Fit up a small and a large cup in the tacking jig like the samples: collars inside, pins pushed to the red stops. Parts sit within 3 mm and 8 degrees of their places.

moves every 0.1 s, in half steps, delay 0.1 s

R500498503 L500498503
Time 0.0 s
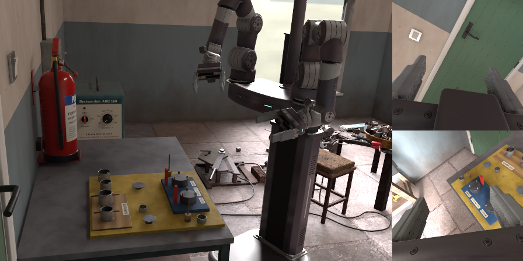C519 R516593642492552415403517520094e544502710 L562609576408516464539533414094e616531607

R493498505500502500500
R484500510500506500500
R469500518500512500500 L500498500
R454498530500518500500
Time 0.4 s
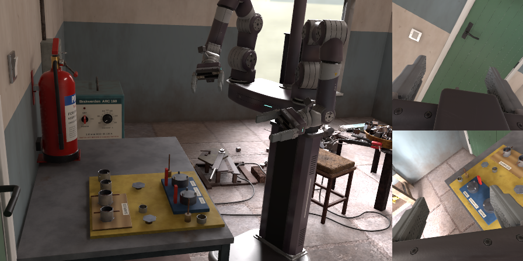C519 R513593644488552415404517524094e543502711 L562609576408516464539533414094e616531607

R440498541500524500500
R431500552500528500500
R427500559500530500500
R425500568500532500500
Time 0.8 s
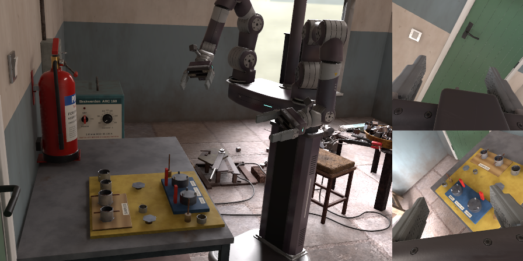C519 R501593652475552418409517539094e542502713 L562609576408516465539533414094e616531607

R429498573502534501500
R436498574502534501500
R447500570500530500500
R455500564500526500500
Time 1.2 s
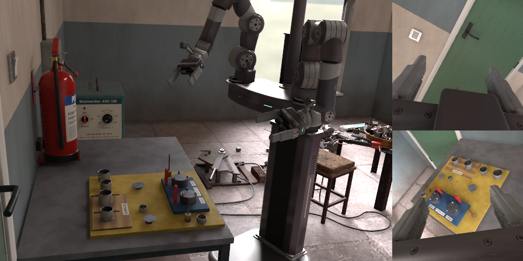C519 R487593667457552426421517558094e541502717 L562609576408516465539533414094e616531607

R465500552502522501500
R478500536502516501500
R489500522
R497498510500504500500
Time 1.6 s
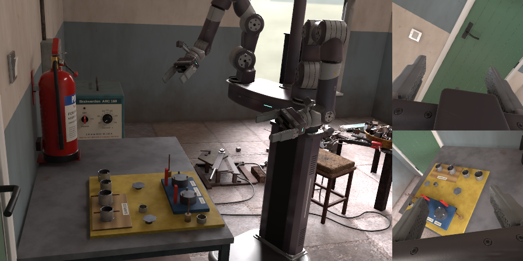C519 R480593677447552433429517568094e540502719 L562609576408516465539533414094e616531607

R499498502
hold
hold
L499500502
L496504499506500499500
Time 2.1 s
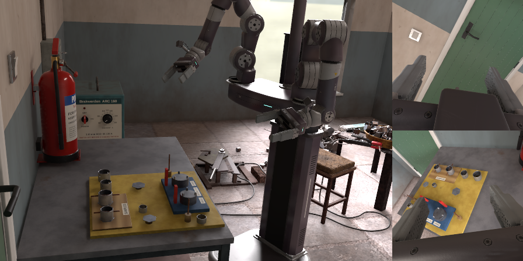C519 R480593677447552433430517569094e541502719 L562609576408516464539533414094e616531607

L491508495515498497500
L485512493526494493500
L479518491535490493500
L473520488545486493500
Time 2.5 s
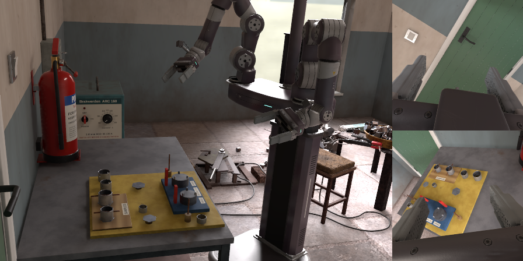C519 R480593677447552433430517569094e541502719 L560611575409522465541541419094e614530607

L469522487555482491500e468476517
L466522487560474490500
L465518492565466491500
L464514499569458492500
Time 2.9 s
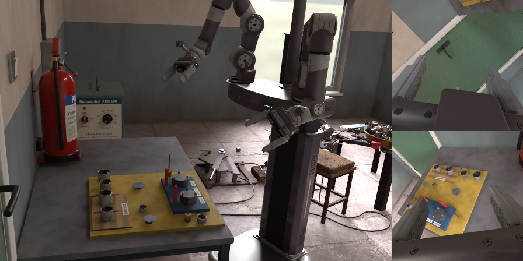C519 R480593677447552433430517569094e541502719 L554616572416541465554565446094e607525609

L462510508570450494500e461464538
L462506518572442498500e466468547
L463498529571434499500
L467494543571430499500
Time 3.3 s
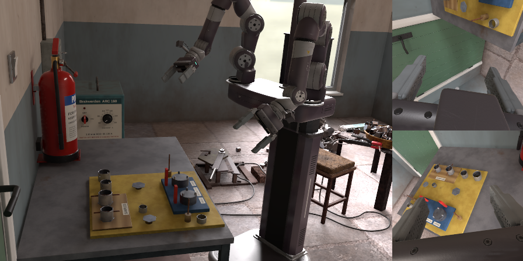C519 R480593677447552433430517569094e541502719 L545619572431563464565575506094e598518616

L471490559570426501500
L475488570567424501500
L482486581561424501500
L488486589557426500500
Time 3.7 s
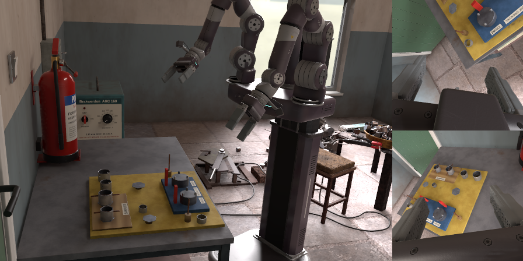C519 R480593677447552433430517569094e541502719 L538617586452582469537551578094e593509629

L496486596554430498500
L502486595548436496500
L503486593540442492500e503482531
L507488586533450491500
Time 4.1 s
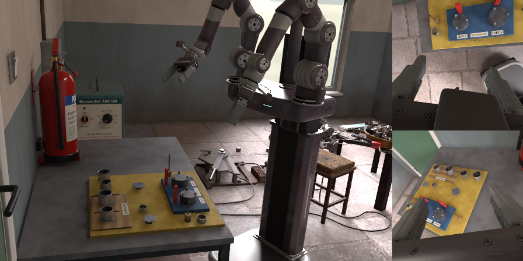C519 R480593677447552433430517569094e541502719 L537614602465591478496521598094e595506635

L510488573529460493500
R502500501 L512490557524470494500
L509492539515478494500
L506498521508488496500
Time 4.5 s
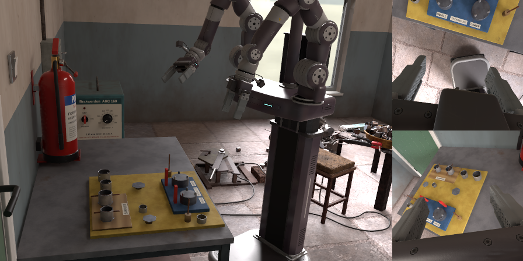C519 R480593677447552433430517569094e540502719 L539611619477597489463502593094e596502641

hold
hold
hold
hold
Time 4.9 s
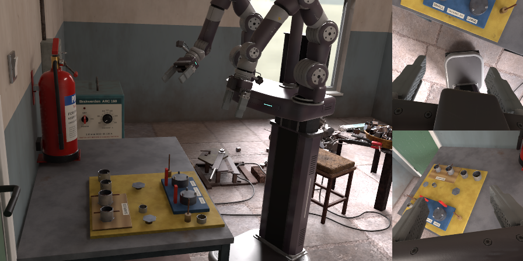C519 R480593677447552433430517569094e540502719 L539611621478597490460500592094e596502641

hold
hold
L503498500
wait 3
B502502495
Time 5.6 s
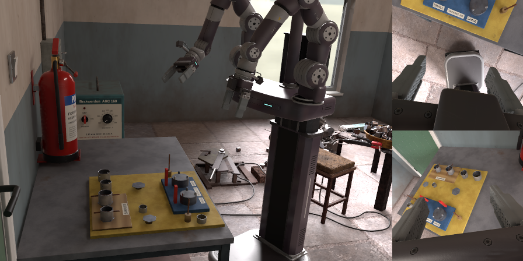C519 R480593677447552433430517569094e540502719 L540611621478597491461500592094e596502641

B507506484
L500498497 B513512468
B520518453
B525522441
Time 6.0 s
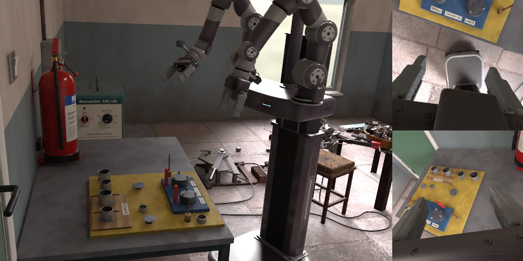C519 R479593680444551435433517572094e540502718 L536610621477597491465500594094e593502637

B529525433
B530526430
B529525431
B527523436
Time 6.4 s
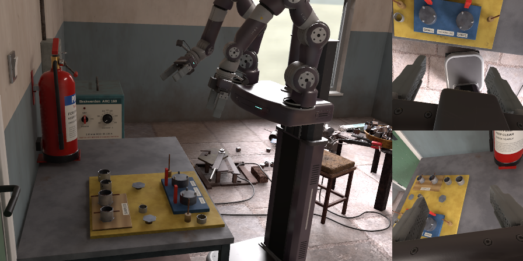C519 R475593686432552448448517584094e543502713 L519610618476597496483500599094e579502624

B523520446
B517515459
B511509473
hold
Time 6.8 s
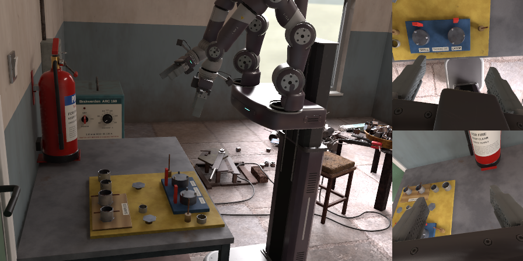C519 R472593694424552460463517591094e544502709 L504611618476597500501500600094e564502614

hold
hold
hold
L500500497
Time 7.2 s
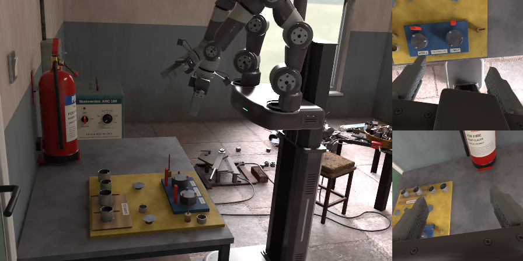C519 R472593696424552461464517592094e544502709 L504610620476597500502500600094e564502614

hold
hold
hold
hold
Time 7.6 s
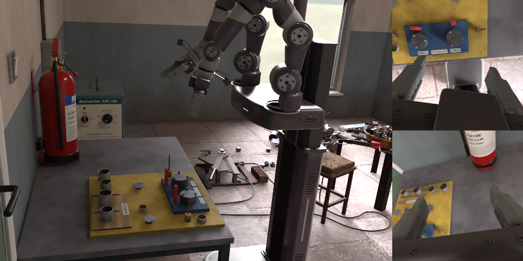C519 R472593695424552461464517592094e544502709 L503611619476597500502500600094e564502614

R503502500 L503502500
R501512498e500512500 L501512498e500512500
R500524500e501526498 L501524498e500528500
R500536500e500538500 L500536500e500538500
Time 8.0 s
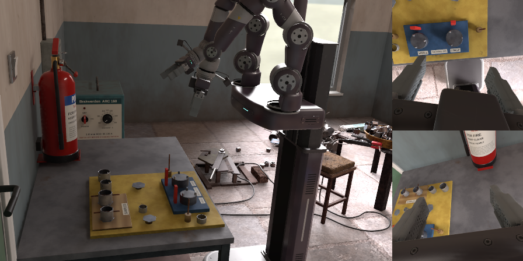C519 R472594695424552461464517592094e544503709 L504612619476597500502500600094e563503614

R501546498e493544502 L500546500e494544501
R501552498e489548504 L500552500e492546501
R501546498e496546502 L501548498e497544500
R500540500e503542500 L503540500e503542500
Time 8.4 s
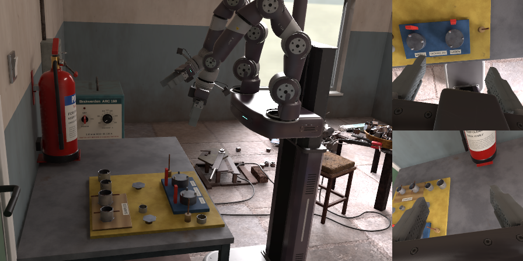C519 R472604695424552461464517592094e542512710 L503622619476597500502500600094e562512615

R503542500e500544500 L503542500e500544500
R503542500e500544500 L503542500e500544500
R501542498e501544498 L501542498e500544500
R500540500e503542500 L500540500e503544500
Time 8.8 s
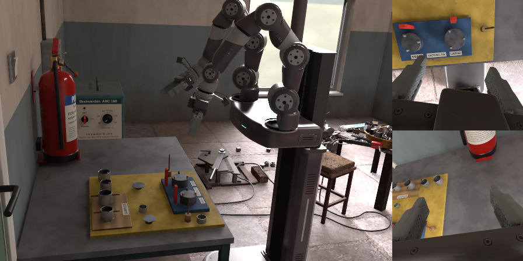C519 R472615695424552461464517592094e542524710 L504632619476597500502500600094e562524615

R503542500e503544500 L500542500e500544500
R503542500e501544498 L503542500e500544500
R500540500e501542498 L503542500e503544500
R500542500e500544500 L501544498e500544500
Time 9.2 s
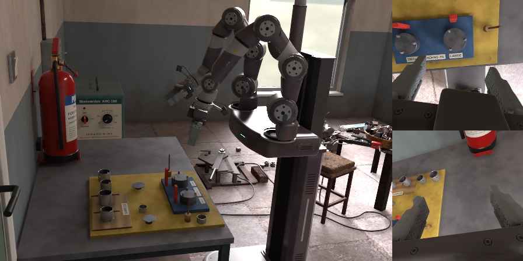C519 R472623695424552461464517592094e542531710 L504640619476597500502500600094e562531615

R501542498e501544498 L501542498e500544500
R501534498e508538496 L500534500e506540499
R503520500e512528495 L500520500e511532499
R503508500
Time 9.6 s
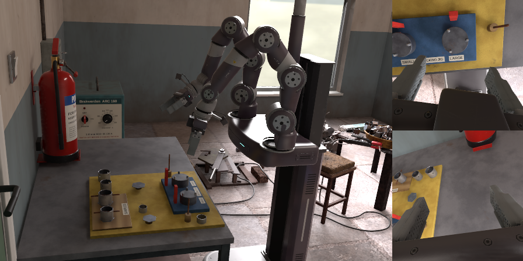C519 R472633695424552461464517592094e544541709 L503650619476597500502500600094e564542614

hold
hold
R500500500
hold
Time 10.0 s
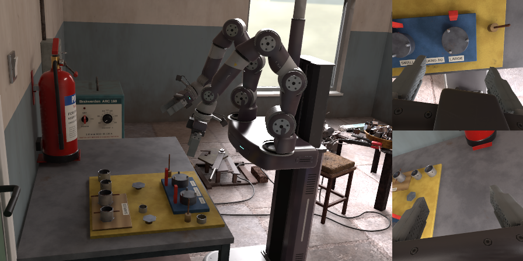C519 R472633695424552461464517592094e544541709 L504650619476597500502500600094e564542614

L501502498
L494506485500494500500
Re501500498 L486512470499486502496e475500495
L477520452497478503500e465506492
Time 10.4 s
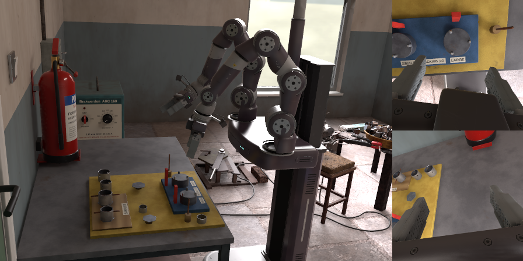C519 R472633695424552461464517592094e544541709 L503651617476597500499500600092e563542614

L470526439497472503496e461516488
L465528429498468506500e459522484
L465528424496466507497
L465530424496464505500
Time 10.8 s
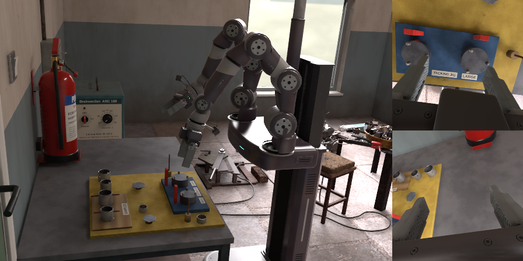C519 R472633695424552461464517592094e545542709 L496657604474596493478501598083e555545611

L463530422496464505497
L463528422495464506500
L465528424495464506497
L465528424496466505500
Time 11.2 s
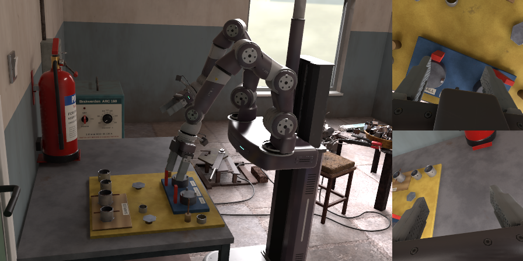C519 R472633695424552461464517592094e545542709 L489664588475595484453502588077e546552606

L465528424496466505497
L465528424495464506500
L465528424495464506497
L465528424495466506500
